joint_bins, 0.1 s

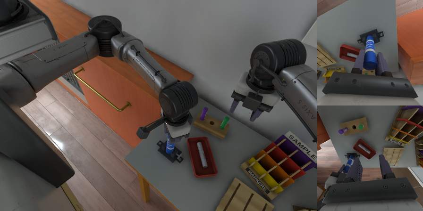R joints 99 35 -89 97 -82 95 -133, 540 -154 239, 0 0 -100, 26 -97 0, 45. L joints 87 14 -92 113 86 -89 -106, 391 -35 129, 0 0 -100, 43 90 0, 29. Torso joints 353. Base. Camera 148 -204 650, 44 43 -79, 72 -70 2

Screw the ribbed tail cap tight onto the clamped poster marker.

128 128 128 128 128 128 128 122 128 128 128 128 128 128 86 57 128 128 128 128
